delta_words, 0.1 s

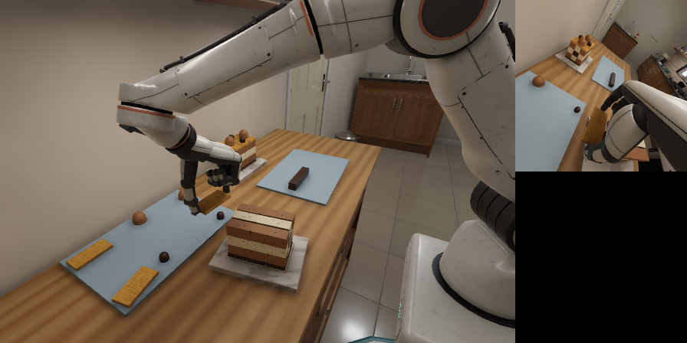R -118 357 537, 1 100 1, 58 -1 82, 60, tips 21 10 176, 21 121 178, 9 62 96, -14 58 85, -31 57 77. Base. Camera 509, 0 47 88, 100 1 0

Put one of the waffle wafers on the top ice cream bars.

R right 41 up 18 near 16 ccw 3 tipright 1 close 15t500505500i500495500m500500500r500500500l501500501 B500500500
